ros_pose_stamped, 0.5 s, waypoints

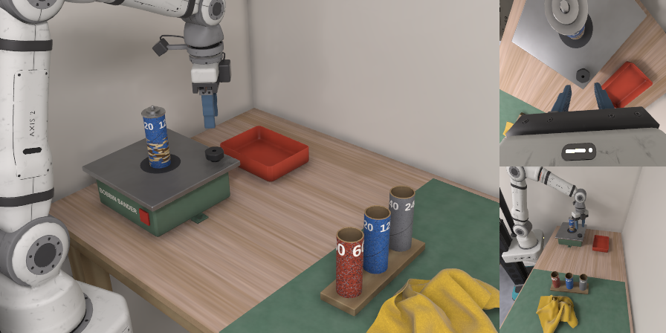R 496 -101 191, -1 0 -100, 91 41 0, 44. Camera -553 -755 773, 76 42 -50, 45 -89 -6
pose: {position: {x: 0.4960, y: -0.1012, z: 0.1908}, orientation: {x: -0.545, y: -0.838, z: -0.001, w: 0.004}}
gripper: {position: 0.0439}

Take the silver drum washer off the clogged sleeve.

pose: {position: {x: 0.4598, y: -0.0331, z: 0.2551}, orientation: {x: -0.751, y: -0.660, z: 0.002, w: 0.004}}
